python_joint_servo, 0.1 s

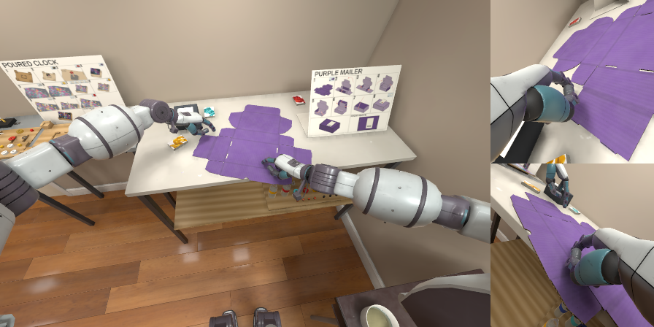R joints 46 62 -68 119 10 -33 55, 575 -174 842, 25 15 -96, 84 46 29, 0, tips 44 96 117, 40 135 150, 7 50 81. L joints 72 43 -74 80 81 -40 -18, 798 173 876, 5 -6 -100, -68 73 -8, 0, tips 45 -96 117, 40 -136 150, 8 -50 80. Torso joints 541. Base. Head -4 53. Camera 137 -5 1511, 60 -4 -80, -7 -100 0
right.servo_j([0.798, 1.077, -1.191, 2.076, 0.181, -0.579, 0.965])
right.gripper.move(0.000)
right.move_thumb(0.044, 0.096, 0.117)
right.move_index(0.040, 0.135, 0.150)
right.move_middle(0.007, 0.050, 0.081)
left.servo_j([1.265, 0.749, -1.293, 1.398, 1.421, -0.703, -0.312])
left.gripper.move(0.000)
left.move_thumb(0.045, -0.096, 0.117)
left.move_index(0.040, -0.136, 0.150)
left.move_middle(0.008, -0.050, 0.080)
torso.move(0.541)
base.move(0.000, 0.000, 0.000)
head.move(-0.071, 0.921)

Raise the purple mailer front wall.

right.servo_j([0.817, 1.071, -1.206, 2.071, 0.210, -0.599, 0.945])
right.move_index(0.039, 0.132, 0.151)
right.move_middle(0.007, 0.050, 0.080)
left.servo_j([1.240, 0.761, -1.295, 1.411, 1.348, -0.649, -0.222])
left.move_thumb(0.044, -0.096, 0.117)
left.move_index(0.041, -0.136, 0.149)
